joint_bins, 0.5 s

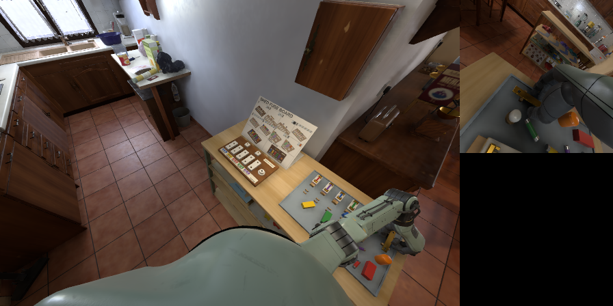R joints 48 45 49 -36 -84 75, 469 -603 847, 0 0 -100, -54 -84 0, 30, tips 19 32 148, 31 80 150, 8 81 149, -13 48 80. Torso joints 637. Base. Camera 104 24 1614, 62 21 -76, 32 -95 0

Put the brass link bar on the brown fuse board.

128 127 129 128 128 127 47 128 131 128 128 123 128 128 125 128 128 128 128 128 128 128 128
